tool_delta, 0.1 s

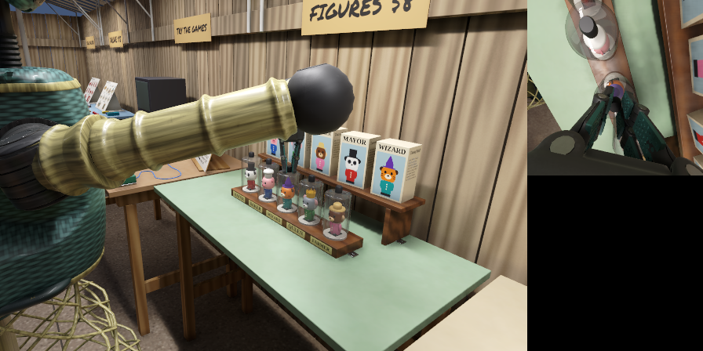R 88 323 1064, 0 100 -1, 100 0 3, 16. Base. Camera 505, 1 32 95, 100 -2 0

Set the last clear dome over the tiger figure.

R500499504500500500492 B500500500
